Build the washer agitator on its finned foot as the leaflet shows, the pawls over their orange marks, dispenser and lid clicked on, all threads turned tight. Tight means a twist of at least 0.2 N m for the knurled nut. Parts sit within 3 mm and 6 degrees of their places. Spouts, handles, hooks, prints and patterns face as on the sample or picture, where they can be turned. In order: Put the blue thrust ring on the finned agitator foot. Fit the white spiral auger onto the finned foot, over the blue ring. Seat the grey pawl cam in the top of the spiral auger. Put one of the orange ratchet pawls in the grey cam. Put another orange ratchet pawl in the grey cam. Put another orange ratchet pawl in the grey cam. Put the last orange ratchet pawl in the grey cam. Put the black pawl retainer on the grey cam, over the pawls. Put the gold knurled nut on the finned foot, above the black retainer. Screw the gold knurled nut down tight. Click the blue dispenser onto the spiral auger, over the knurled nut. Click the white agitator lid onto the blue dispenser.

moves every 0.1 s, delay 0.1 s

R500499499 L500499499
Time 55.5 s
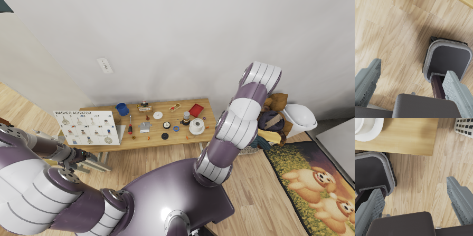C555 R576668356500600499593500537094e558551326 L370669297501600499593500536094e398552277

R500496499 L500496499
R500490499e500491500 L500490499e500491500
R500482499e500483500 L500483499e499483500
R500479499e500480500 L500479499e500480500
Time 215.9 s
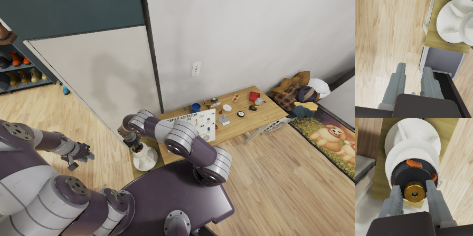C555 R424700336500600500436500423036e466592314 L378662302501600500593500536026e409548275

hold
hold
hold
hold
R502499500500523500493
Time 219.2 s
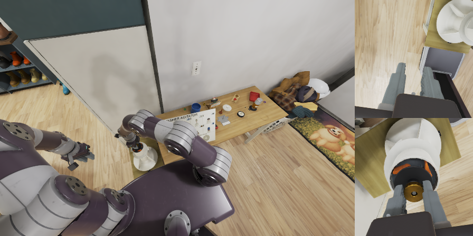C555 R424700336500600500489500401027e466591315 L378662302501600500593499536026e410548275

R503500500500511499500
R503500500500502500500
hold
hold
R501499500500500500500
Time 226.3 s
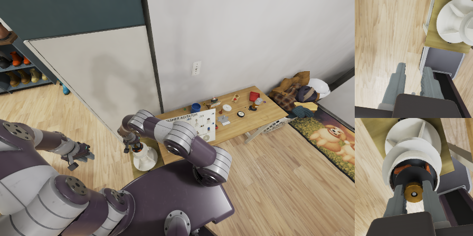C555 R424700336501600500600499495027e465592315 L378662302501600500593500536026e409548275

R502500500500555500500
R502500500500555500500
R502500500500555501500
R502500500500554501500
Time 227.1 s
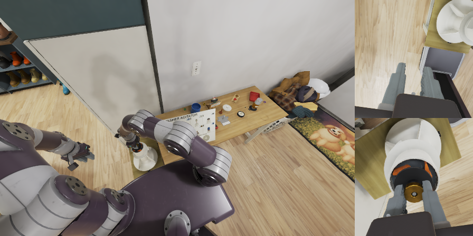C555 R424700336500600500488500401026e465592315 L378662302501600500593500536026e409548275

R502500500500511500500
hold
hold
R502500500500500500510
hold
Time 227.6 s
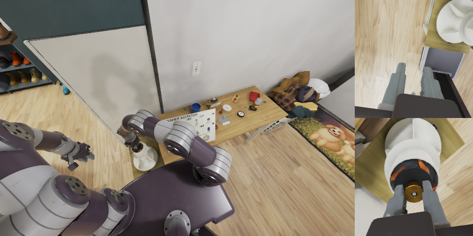C555 R424700336500600500478500402026e465592315 L378662302501600500593500536026e409548275

hold
hold
R501499499500488501500
R501499499500466501500
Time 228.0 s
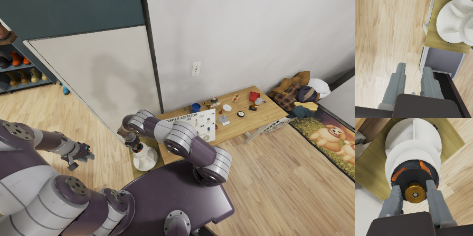C555 R424701336500600500481500402036e465592315 L378662302501600500593500536026e409548275

R501499500500451500500
R501499500500447500500
R501499500500446500500
R502499499501446500500
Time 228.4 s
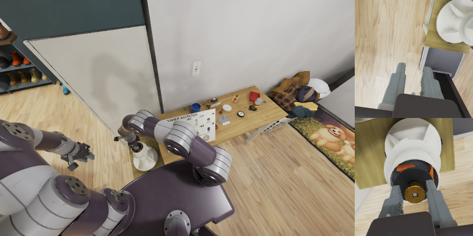C555 R424701336500600499551499414036e465592315 L378662302501600500593500536026e409548275

R502499499501446500500
R501499499500447500500
R501499499500447500500
R501499500500446500500
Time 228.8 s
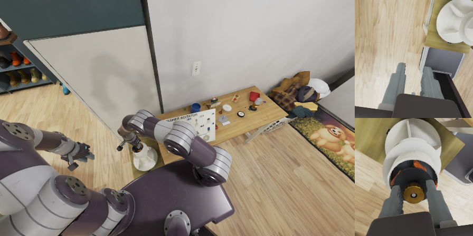C555 R424701336501600500598500480036e465592315 L378662302501600500593500536026e409548275

R501499500500446500500
R501499500500447500500
R501499499500447500500
R501499499500446500500
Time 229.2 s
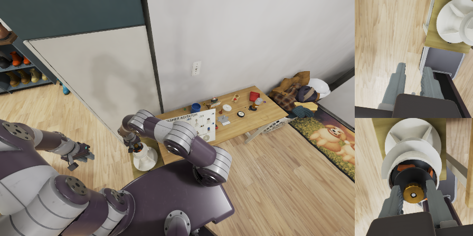C555 R424701336500600500581500558036e465592315 L378662302501600500593500536026e409548275

R502499499500446500500
R502499500500447500500
R501499500500447501500
R501499499501446501500
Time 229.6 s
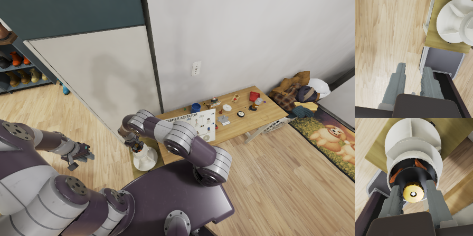C555 R424701336500600500512500599036e465592315 L378662302501600500593500536026e409548275

R501499499501446500500
R501499500500446500500
R501499500500447500500
R501499499501447500500
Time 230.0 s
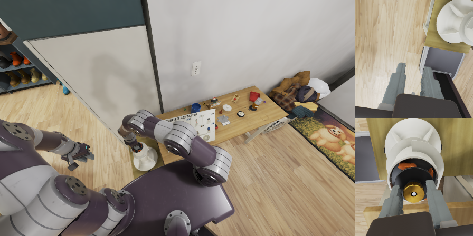C555 R424701336500600500435500576036e465592315 L378662302501600500593500536026e409548275

R501499499501446500500
R502499499500446500500
R502499500500446500500
R501499500500447501500
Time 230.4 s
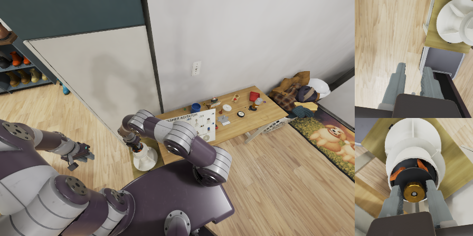C555 R424701336500600500400500503036e465592315 L378662302501600500593500536026e409548275

R501499500500447501500
R501499499501446500500
R501499499501459500485
R501499499500481500500
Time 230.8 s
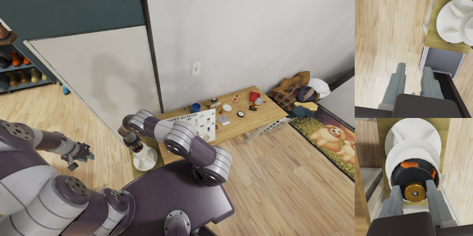C555 R424701336500600500428500431035e465592315 L378662302501600500593500536026e409548275

R502499500
hold
R502499500500500500492
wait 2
R502499500500522501500
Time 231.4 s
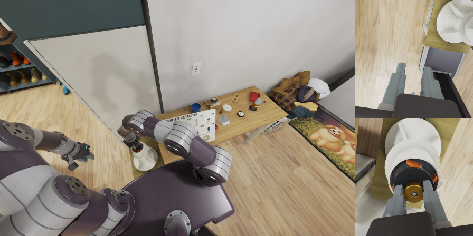C555 R424701336500600500435500424028e465592315 L378662302501600500593500536026e409548275

R502499500500545501500
R502499500499552500500
R502499500499552500500
R502499500499553500500
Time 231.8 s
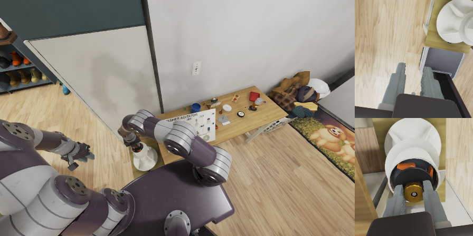C555 R424701336500600500403500476028e465592315 L378662302501600500593500536026e409548275

R502499500500553500500
R502499500500553500500
R502499500500553500500
R502499500500553500500
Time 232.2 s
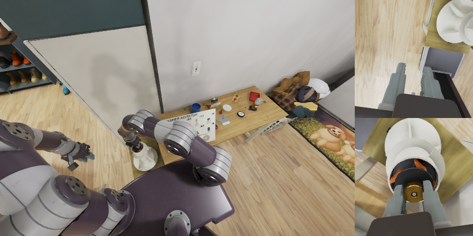C555 R424701336500600500416500554028e465592315 L378662302501600500593500536026e409548275

R502499500500552500500
R502499500500553500500
R502499500500553500500
R502499500500552500500
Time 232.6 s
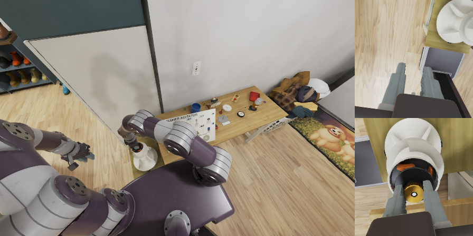C555 R424701336500600500480500598028e465592315 L378662302501600500593500536026e409548275

R502499500500552500500
R502499500500549500500
R502499500500546500500
R502499500500545501500
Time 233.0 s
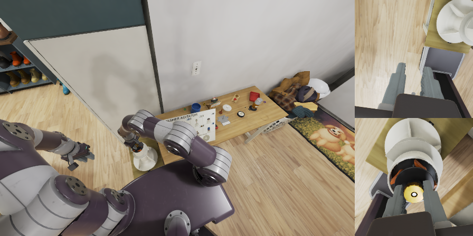C555 R424701336501600501552499585028e465592315 L378662302501600500593500536026e409548275

R502499500500544501500
R502499500499544500500
R502499500499544500500
R502499501500544500500
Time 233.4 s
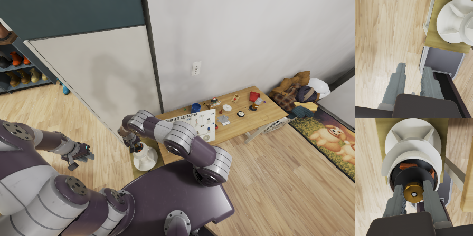C555 R424701336501600500594499534028e465592315 L378662302501600500593500536026e410548275

R502500501500544501500
R502500501500545501500
R502500501500545500500
R502500500500544500500
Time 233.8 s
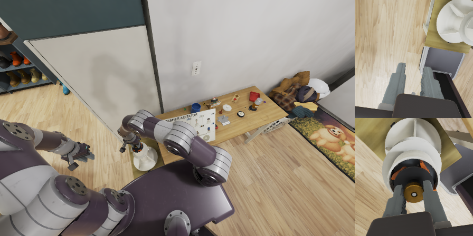C555 R424701336501600500595499468028e465592315 L378662302501600500593499536026e409548275

R502500500500544501500
R502500500500544500500
R502500500500544500500
R502500500500544500500
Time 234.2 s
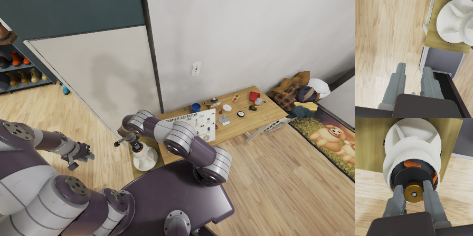C555 R424701336500600500555500416028e465592315 L378662302501600500593500536026e409548275

R502500500500544500500
R502500500500544500500
R502500500500541500500
R502500500500526500500
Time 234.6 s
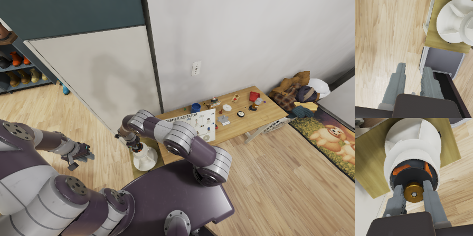C555 R424701336500600500492500400028e465592315 L378662302501600500593500536026e409548275

hold
R502500500500502500500
hold
R502500500500500500510
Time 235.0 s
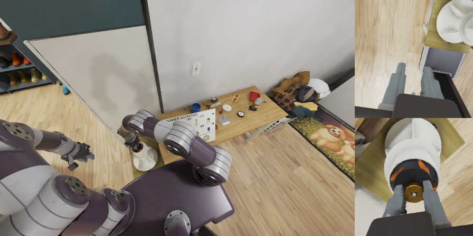C555 R424701336500600500477500403028e465592315 L378662302501600500593500536026e409548275

R502500500500500500508
hold
hold
R501498499500496500500
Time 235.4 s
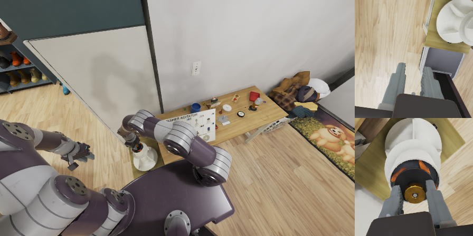C555 R424701336500600500477500403036e465592315 L378662302501600500593500536026e409548275

R501498499500477500500
R501499500500457500500
R501500500500449500500
R502499499500447501500
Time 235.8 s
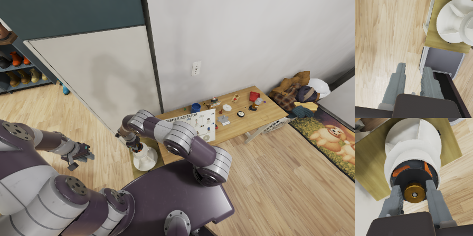C555 R424701336501600500521500402036e465592315 L378662302501600500593500536026e409548275

R502499499500446501500
R501499500500446500500
R501499500500446500500
R501499499500446500500
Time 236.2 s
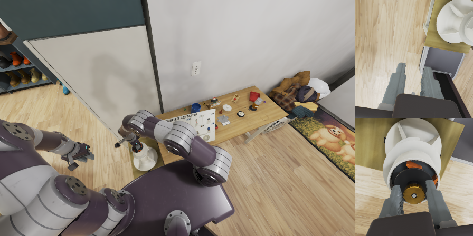C555 R424701336500600500586499450036e465592315 L378662302501600500593500536026e409548275

R502499499501447500500
R501499500501447500500
R501499500500446500500
R501499499500446500500
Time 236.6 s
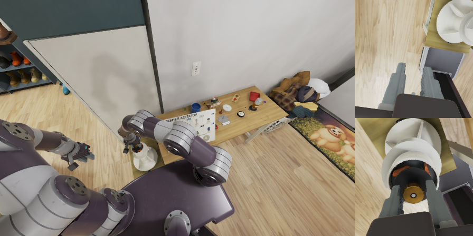C555 R424701336500600500596499529036e465592315 L378662302501600500593500536026e409548275

R501499499500447500500
R501499499500447500500
R502499500500446500500
R502499500500446500500
